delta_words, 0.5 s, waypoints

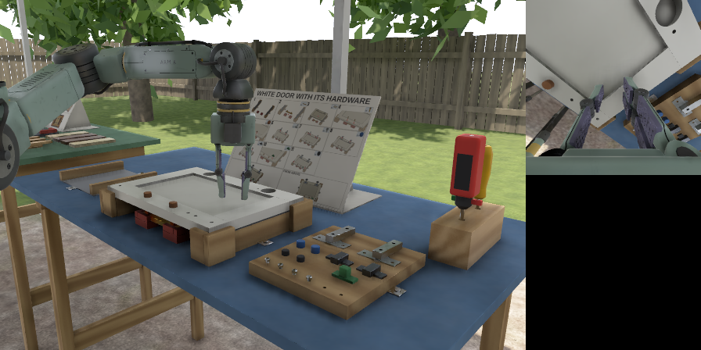R -59 255 861, -2 100 -2, 100 2 2, 32. Base. Camera 360, 0 26 97, 100 0 0

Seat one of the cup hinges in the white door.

R right 140 down 9 near 48 tipnear 1 cw 32
